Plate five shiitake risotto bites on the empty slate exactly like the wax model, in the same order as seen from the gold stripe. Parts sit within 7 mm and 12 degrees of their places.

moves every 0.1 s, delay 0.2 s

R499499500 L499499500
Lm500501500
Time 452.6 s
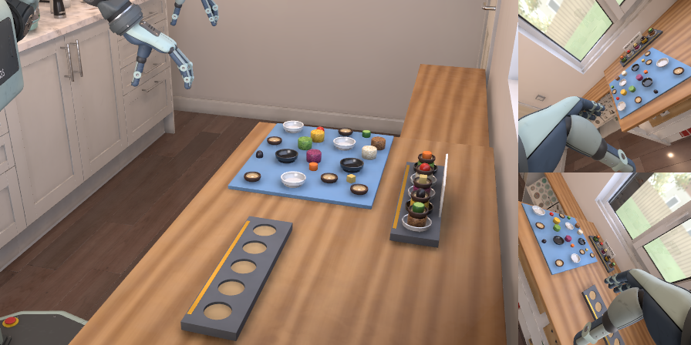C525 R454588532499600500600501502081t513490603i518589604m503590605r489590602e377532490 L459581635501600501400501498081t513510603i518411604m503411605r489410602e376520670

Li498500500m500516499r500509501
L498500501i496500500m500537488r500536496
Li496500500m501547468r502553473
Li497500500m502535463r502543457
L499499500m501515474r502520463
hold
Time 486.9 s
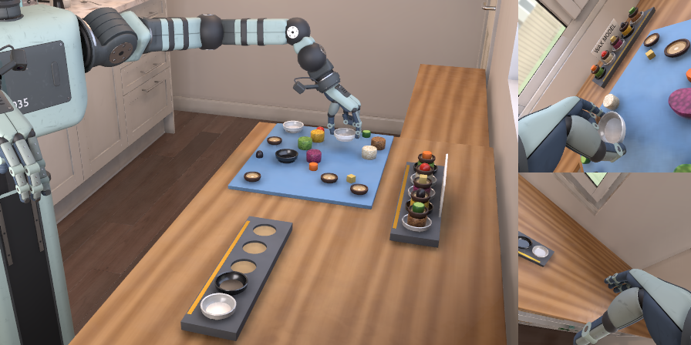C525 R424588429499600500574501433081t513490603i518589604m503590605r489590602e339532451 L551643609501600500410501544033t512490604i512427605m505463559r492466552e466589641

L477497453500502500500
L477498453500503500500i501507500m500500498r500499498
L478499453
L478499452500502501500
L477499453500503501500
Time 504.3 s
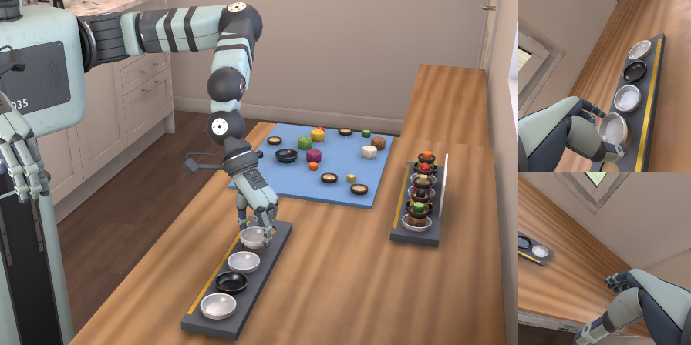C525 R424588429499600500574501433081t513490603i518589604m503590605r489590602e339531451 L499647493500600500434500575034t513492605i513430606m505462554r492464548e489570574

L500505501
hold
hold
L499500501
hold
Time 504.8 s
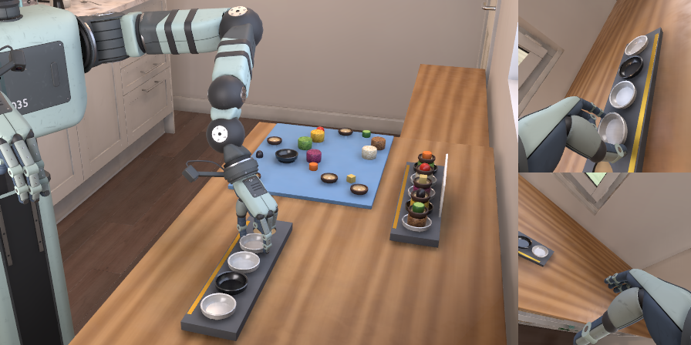C525 R424588429499600500574501433081t513490603i518589604m503590605r489590602e339531451 L499650493500600500434501575034t513492605i513430606m505462554r492464548e489572574

hold
L499498501t501494500i500506500
Lt500498500i500502500
Lt500501500i500499500
hold
Lt500501500i500499500
L500498501t500501500i500499500
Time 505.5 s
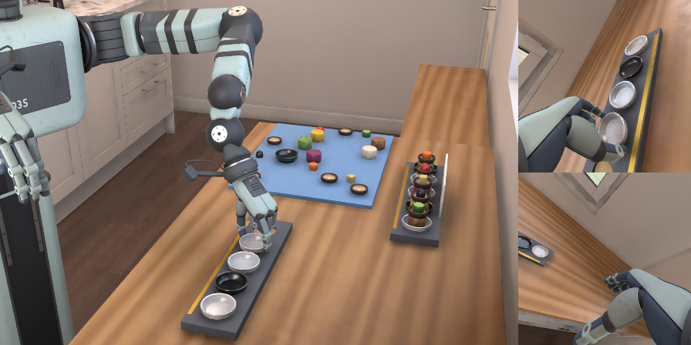C525 R424588429499600500574501433081t513490603i518589604m503590605r489590602e339531451 L499650493500600500434500575035t513493605i513429606m505462554r492464548e489572574

L500494501t500503500i500497500
L500488502t500506500i500494500m500501502r500501502
L500483507500499499500t500507500i500493500m500501505r500501504
L502481515t500502500i500498500m500501506r500501505
L505485530500499500500t500503500i500497500m500500505r500501504
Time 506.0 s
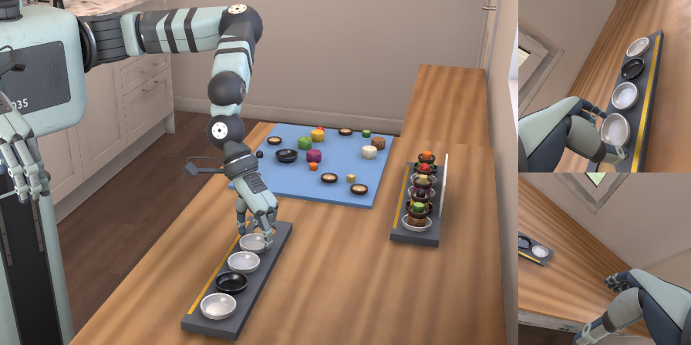C525 R424588429499600500574501433081t513490603i518589604m503590605r489590602e339531451 L499647493500600500434500575040t513496605i513425606m505462554r492464549e489571575

L507491543500498501500t500503500i500497500m500500503r500501503e502501543
L508495550m500500502r500501502
L509498552500499500500
L509499551500498500500m500500501r500500501
L509500551500498500500
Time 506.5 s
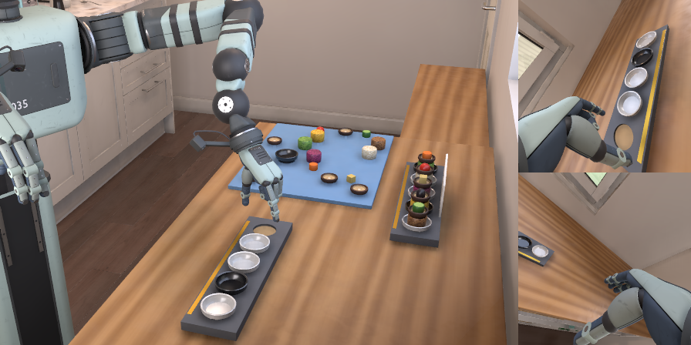C525 R424588429499600501574501433081t513490603i518589604m503590605r489590602e339532451 L501641508501600500432501573049t513502605i512419606m505463561r492466554e489569593

L508499550500498500500
L508499550
L509499551501499500500
L509499551501498500500
L508499551500498500500
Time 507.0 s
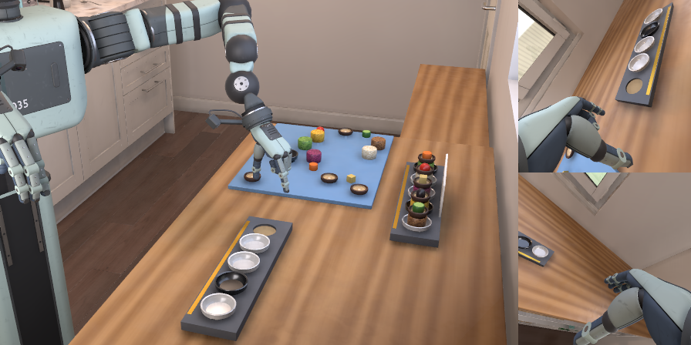C525 R424588429499600501574501433081t513490603i518589604m503590605r489590602e339532451 L507641539501600499429501571050t513503605i512418606m505463562r492466555e481574622

L508499551500498500500
L509499551500498499500e466517531
L509500550
L508501547501498500500
L507500542
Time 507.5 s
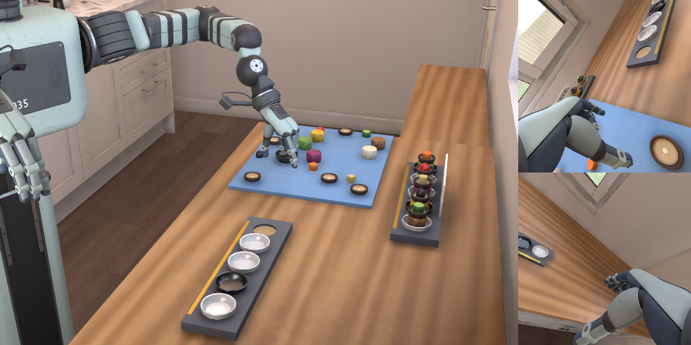C525 R424588429499600500574501433081t513490603i518589604m503590605r489590602e339532451 L512641567501600499427501568050t513503605i512418606m505463562r492466555e463585644

L506501536500498500500
L505503529500498500500
L503503522
L502503516500499500500
L501503510
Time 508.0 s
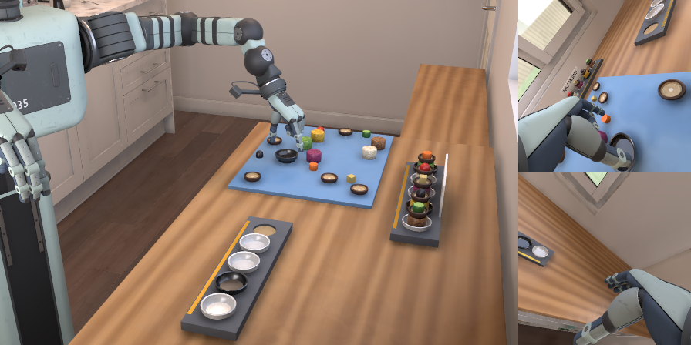C525 R424588429499600500574501433081t513490603i518589604m503590605r489590602e339532451 L516642588501600499425501566050t513503605i512418606m505463562r492466555e449590652

L500503505
L499501502
hold
hold
hold
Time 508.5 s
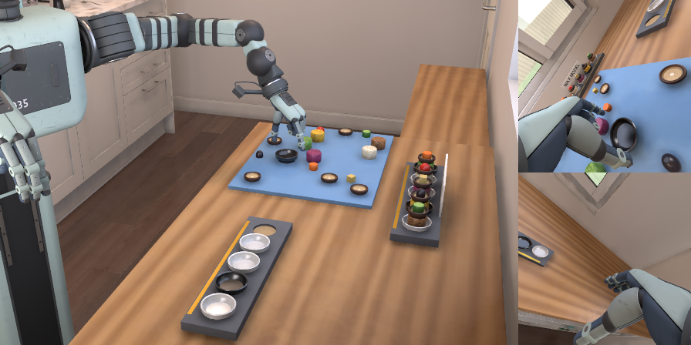C525 R424588429499600500574501433081t513490603i518589604m503590605r489590602e339532451 L517644594500600499424501565050t513503605i512418606m505463562r492466555e447591653

hold
hold
L498499499
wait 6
L498503500t500497500i500502500
L498507501t500498500
L498511501t500493501i500506501m500500498r500500498
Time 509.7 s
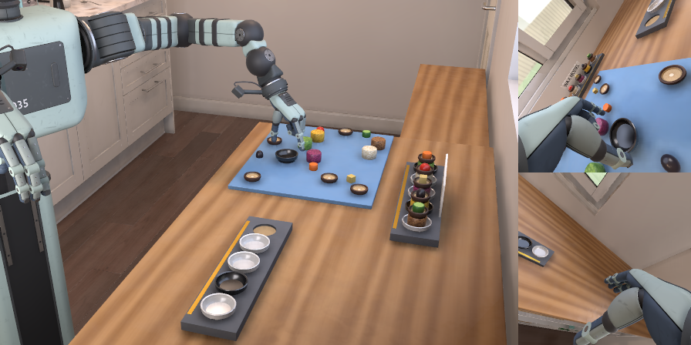C525 R424588429499600500574501433081t513490603i518589604m503590605r489590602e339532451 L516644593501600499424501565050t513503605i512418606m505463562r492466555e447591653

L498512501t500499500i500501500m500500501r499500500
L498510501t500499500i500501500m500500501r500500501
L499507500t500497500i500502500m500500499r500500499
L499505500t499500499i500500499m499500500r501500500
L499502500t499498499i500502499m500500501
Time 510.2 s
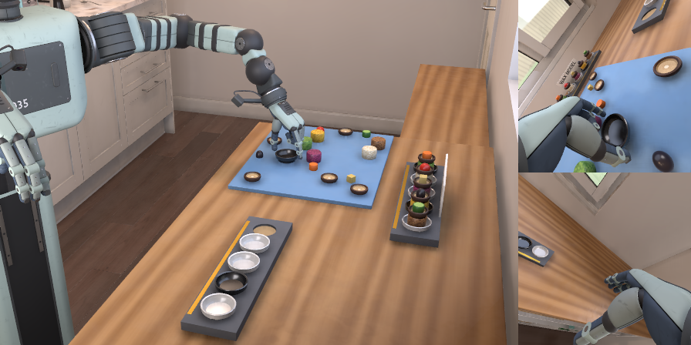C525 R424588429499600500574501433081t513490603i518589604m503590605r489590602e339532451 L516649594500600500424501565044t513499605i512422606m505464563r491466555e446592653

Lt500498499i500502499m500500501r500500501
Lt500496500i500505500
Lt500495500i500506500
Lt500495500i500506500
Lt500496500i500505500
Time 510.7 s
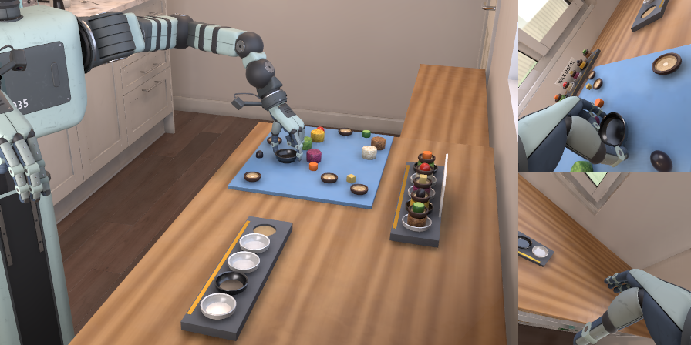C525 R424588429499600500574501433081t513490603i518589604m503590605r489590602e339532451 L516651594500600499424501565037t512495604i513427605m505463563r492466555e446592653

Lt500498500
Lt501494500i501508500m500500497r500500498
Li501507500
L498498500t500492500i500508500m500500497r500500497
L498493500m500500497
L499486499r500500498
L498478493t500492500m500500497r500500498
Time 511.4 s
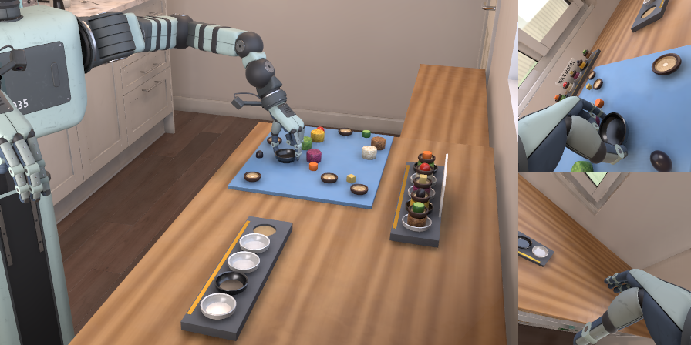C525 R424588429499600500574501433081t513490603i518589604m503590605r489590602e339532451 L516651594500600499424501565034t513493604i512431605m505463559r492466553e446592653

L496475484
L494480470m500500497r500500498
L492487458
L492493452
L491496451m500499499r500499499
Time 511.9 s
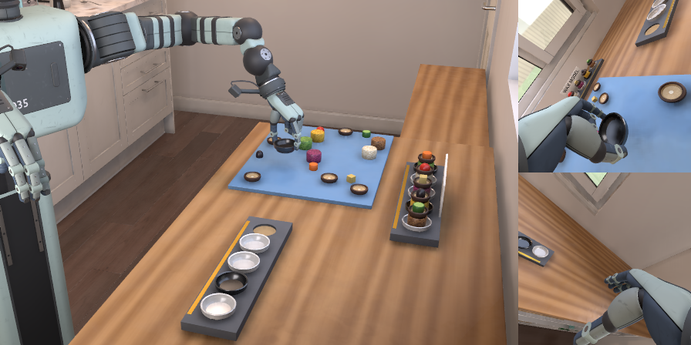C525 R424588429499600500574501433081t513490603i518589604m503590605r489590602e339532451 L515641584501600499424501565034t512493605i512430605m505463555r492466550e450590651

L490498451
L491499451500501500500
L491500451
L491499451
L491499452
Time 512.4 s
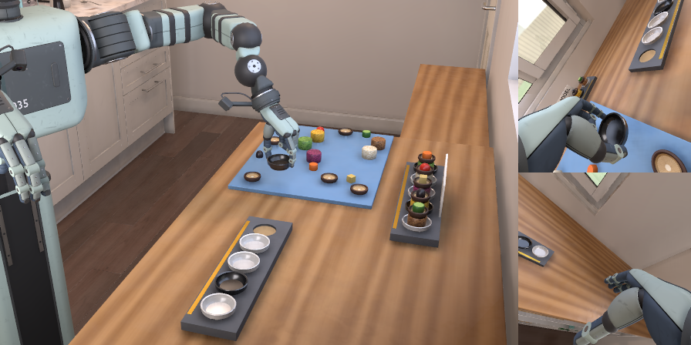C525 R424588429499600500574501433081t513490603i518589604m503590605r489590602e339532451 L511639557501600500425501566034t512493605i512430605m505462554r492465549e469581639

L491499452
L491500452
L491501452
L492502455
L492503460500501500500
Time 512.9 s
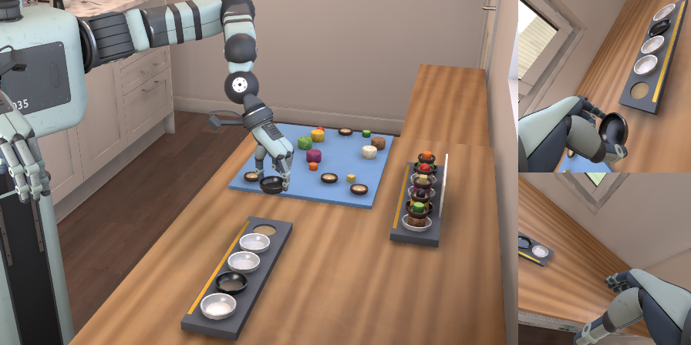C525 R424588429499600500574501433081t513490603i518589604m503590605r489590602e339532451 L507640530501600500425501566034t512493605i512430605m505462554r492465549e485572614

L493506467
L495507474
L496507482
L497507488
L498506493
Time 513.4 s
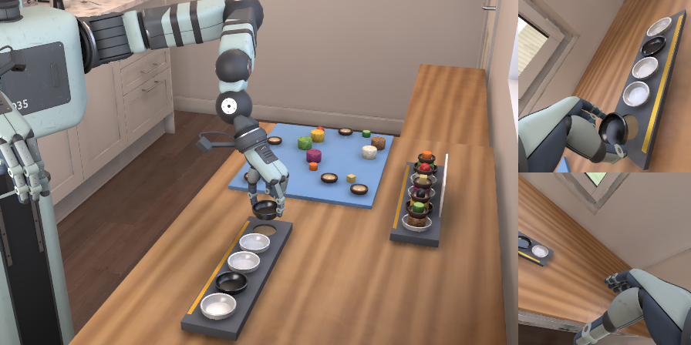C525 R424588429499600500574501433081t513490603i518589604m503590605r489590602e339532451 L504642512500600500425500566034t512493605i512430605m505462554r492465549e489568592

L499504497
hold
hold
L499499501
Lt499492499i502508499r500499499
hold
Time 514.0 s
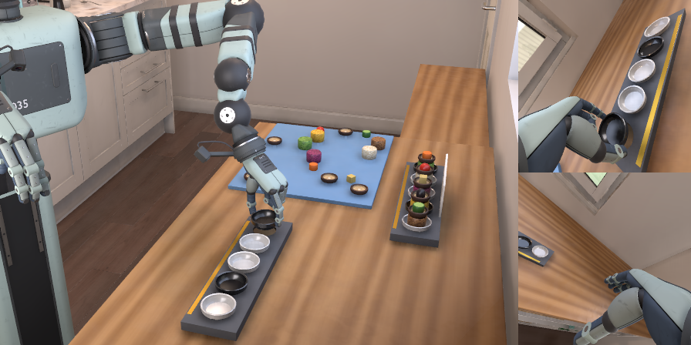C525 R424588429499600500574501433081t513490603i518589604m503590605r489590602e339532451 L504645508501600500425501566034t512493605i512430605m505462554r492465549e490570587

hold
hold
L500500501
hold
hold
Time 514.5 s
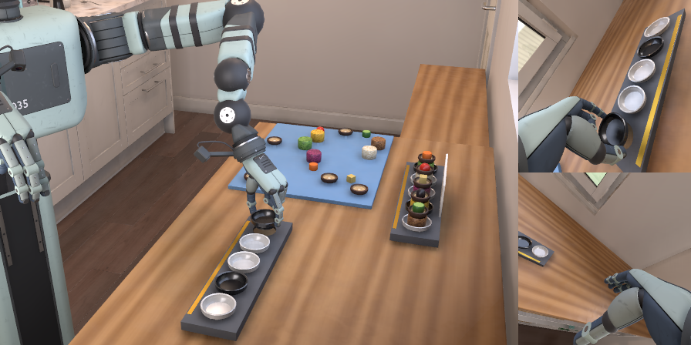C525 R424588429499600500574501433081t513490603i518589604m503590605r489590602e339532451 L504645508501600500425501566034t511493604i514431605m505462554r492464548e490570587

L499499501t502492500i500507500
hold
hold
hold
hold
hold
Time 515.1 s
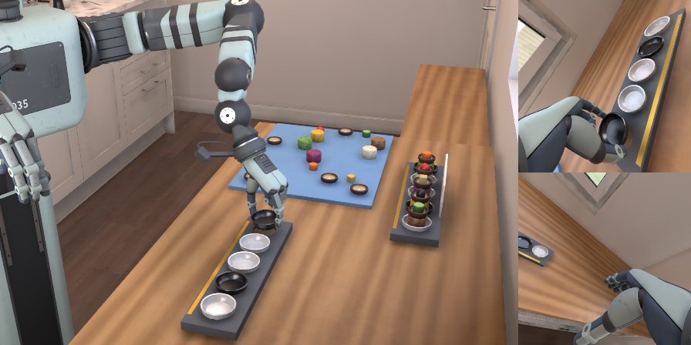C525 R424588429499600500574501433081t513490603i518589604m503590605r489590602e339532451 L504646508501600500425501566034t512492604i513430605m505462554r492464548e490570587

L499503502
L498507502
L498508502
L499507502e501509501
L500505501e501508500
Le500502499
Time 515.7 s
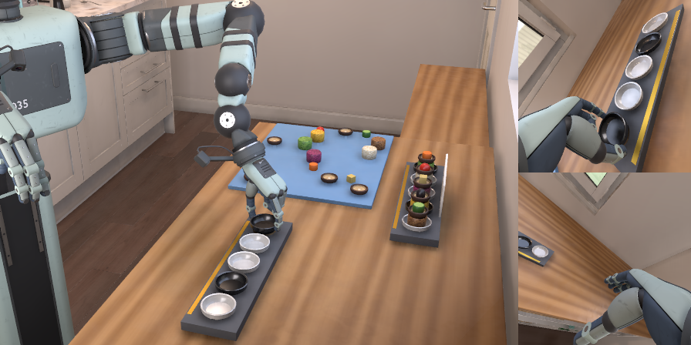C525 R424588429499600500574501433081t513490603i518589604m503590605r489590602e339532451 L504648509501600500425501567034t513492604i513430605m505462554r492464548e490571587

L499500501
hold
hold
hold
Lt500496500i500504500
L499498500t499500500i500501500
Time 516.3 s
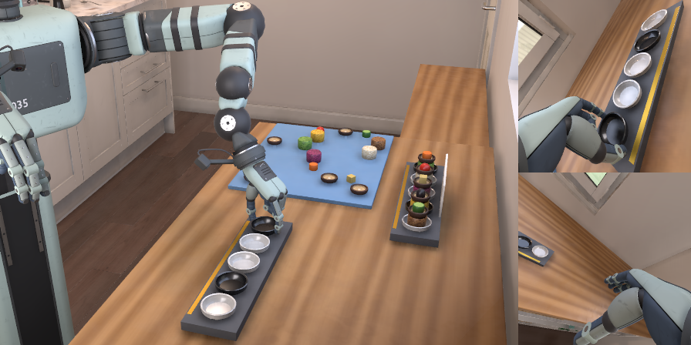C525 R424588429499600500574501433081t513490603i518589604m503590605r489590602e339532451 L504650509501600500425501566034t513492604i513430605m505462554r492464548e490573587

Lt500501500i500499500
hold
Lt500501500i500499500
L499499501t500501500i500499500
L499494501t500505500i500495500
L500488502t500507500i500492500m500501504r500501504
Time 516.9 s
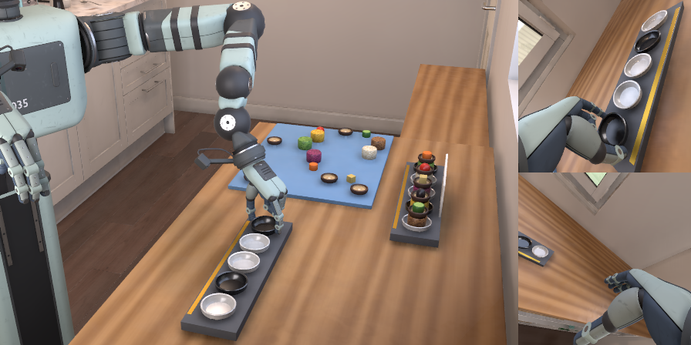C525 R424588429499600500574501433081t513490603i518589604m503590605r489590602e339532451 L504649509501600500425501566036t512494604i513428605m505462554r492464548e490572587

L503483507500499500500i500493500m500500505r500502505
L508481514500497500500t501496500i500502500m500501508r500502507
L517486525500496500500
L524492536500495500500
L528496542500495500500t500497500i500504500
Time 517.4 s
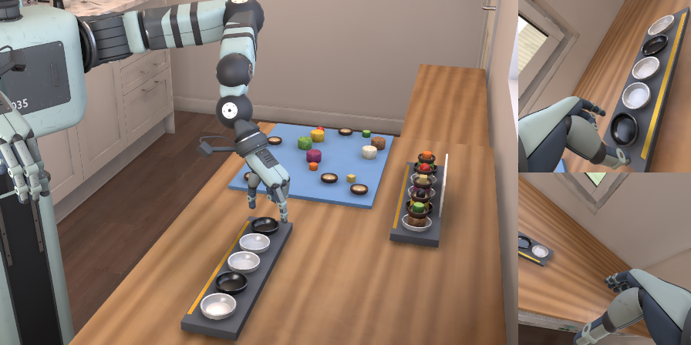C525 R424588429499600501574501433081t513490603i518589604m503590605r489590602e339532451 L505643512501600500424501565045t512500604i513421606m505463559r492466553e490569591

L529498543500495500500t500496500i500504500m500500499r500500499
L530499543500494499500t499500500i499500500m500499500r500499500e491510535
L529499543500494500500t499500500i500501500e490511532
L529499543500495500500m500500501
L529499543500495499500i500501500
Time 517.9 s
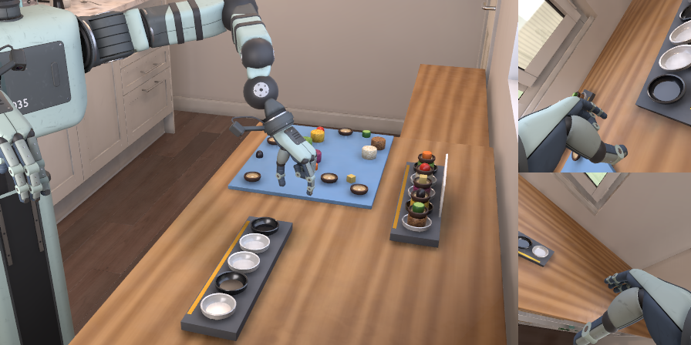C525 R424588429499600500574501433081t513490603i518589604m503590605r489590602e339532451 L520641533501600500418501557035t513493604i513428606m505464562r492466555e486571611

L529499543500494499500t501500500r500501500
L529499542500494500500
L529499542501495500500
L529499543501495500500
L529499543500494499500
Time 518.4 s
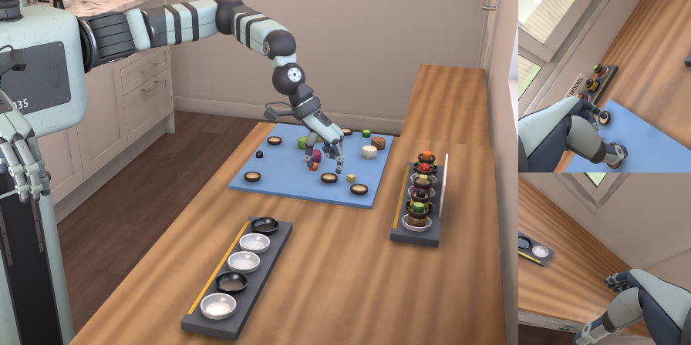C525 R424588429499600500574501433081t513490603i518589604m503590605r489590602e339532451 L537641557501600500412501548035t513493604i513428606m505463563r492466556e479575625

L529499543500494499500
L528498542500495500500
L528498542500495500500
L529499542500494499500
L529499542501494499500
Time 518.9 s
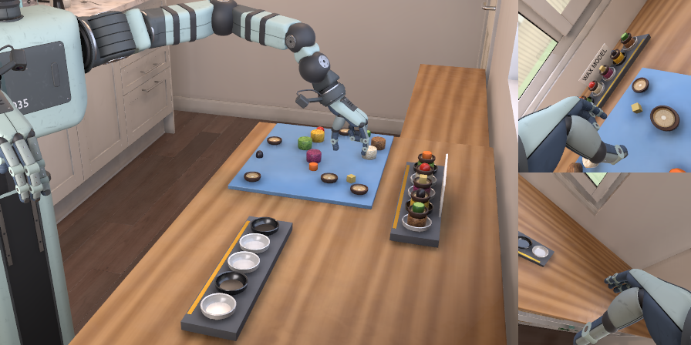C525 R424588429499600500574501433081t513490603i518589604m503590605r489590602e339532451 L553641581500600500408500539035t513493604i513428606m505463563r492467556e476577630

L526500539501495500500
L523500535500495499500
L519502530500494499500
L516502525500494500500
L512502519501496500500
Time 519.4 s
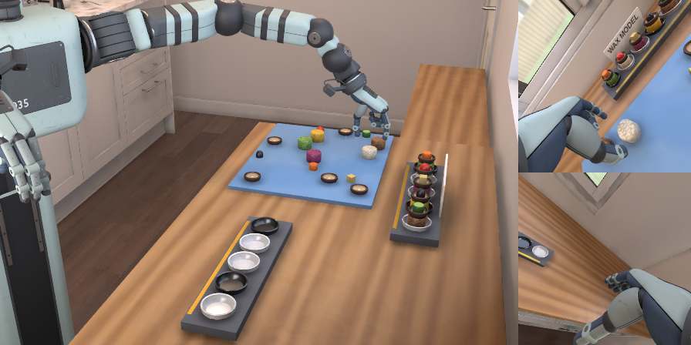C525 R424588429499600500574501433081t513490603i518589604m503590605r489590602e339532451 L568641602501600500405501530035t513493604i513428606m505463563r492467556e479576625

L508503513501497499500
L504503508
L501502505
hold
hold
